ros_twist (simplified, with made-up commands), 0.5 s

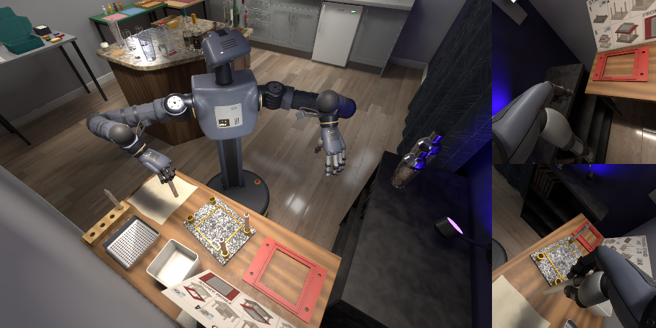R 378 -284 269, 0 -1 -100, 49 87 -1, 11, tips 15 32 124, 21 58 125, 4 58 125, -13 52 122, -28 55 109. L 478 305 315, 0 0 -100, -100 0 0, 96, tips 15 12 123, 21 -106 124, 4 -106 125, -12 -107 122, -28 -104 102. Base. Camera 972 -70 950, -65 11 -75, 19 98 -2

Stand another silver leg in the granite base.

right_twist: {linear: {x: 0.007, y: 0.211, z: -0.063}, angular: {x: 0.00, y: -0.02, z: 0.15}}
right_gripper: {position: 0.000}
right_thumb: {thumb_x: 0.000, thumb_y: 0.000, thumb_z: 0.000}
right_index: {index_x: 0.000, index_y: 0.000, index_z: 0.000}
right_middle: {middle_x: 0.000, middle_y: 0.000, middle_z: 0.000}
right_ring: {ring_x: 0.000, ring_y: 0.000, ring_z: 0.000}
right_little: {little_x: 0.000, little_y: 0.000, little_z: 0.000}
left_twist: {linear: {x: 0.000, y: 0.000, z: 0.000}, angular: {x: 0.00, y: 0.00, z: 0.00}}
left_gripper: {position: 0.096}
left_thumb: {thumb_x: 0.000, thumb_y: 0.000, thumb_z: 0.000}
left_index: {index_x: 0.000, index_y: 0.000, index_z: 0.000}
left_middle: {middle_x: 0.000, middle_y: 0.000, middle_z: 0.000}
left_ring: {ring_x: 0.000, ring_y: 0.000, ring_z: 0.000}
left_little: {little_x: 0.000, little_y: 0.000, little_z: 0.000}
cmd_vel: {linear: {x: 0.000, y: 0.000}, angular: {z: 0.000}}
